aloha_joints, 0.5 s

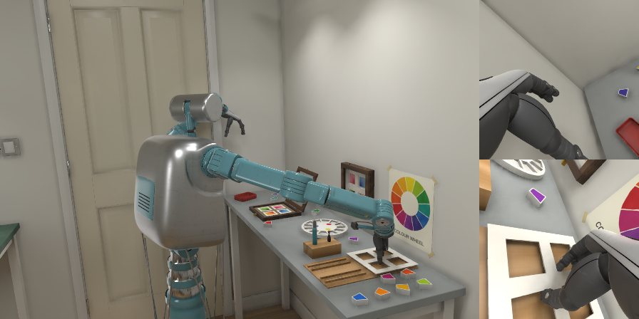R joints 69 75 -82 41 141 -59 -82, 453 -643 19, 0 -1 -100, 88 47 0, 19, tips 15 23 125, 15 71 125, 6 43 68. L joints 107 60 -58 90 76 -96 26, 550 380 373, 0 0 -100, -100 0 0, 96, tips 15 12 123, 21 -106 124, 4 -106 125. Torso joints 258. Base. Camera -629 -1401 622, 55 81 -18, 82 -57 -5
[1.866, 1.046, -1.005, 1.575, 1.319, -1.674, 0.445, 1.00, 0.015, 0.012, 0.123, 0.021, -0.106, 0.124, 0.004, -0.106, 0.125, 1.201, 1.309, -1.432, 0.718, 2.460, -1.022, -1.433, 0.20, 0.015, 0.023, 0.125, 0.015, 0.071, 0.125, 0.006, 0.043, 0.068, 0.258, 0.000, 0.000, 0.000]

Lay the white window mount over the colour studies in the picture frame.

[1.866, 1.048, -1.005, 1.577, 1.320, -1.674, 0.446, 1.00, 0.015, 0.012, 0.123, 0.021, -0.106, 0.124, 0.004, -0.106, 0.125, 1.245, 1.487, -1.420, 1.012, 2.370, -0.974, -1.284, 0.04, 0.015, 0.030, 0.123, 0.015, 0.066, 0.124, 0.006, 0.044, 0.067, 0.258, 0.000, 0.000, 0.000]
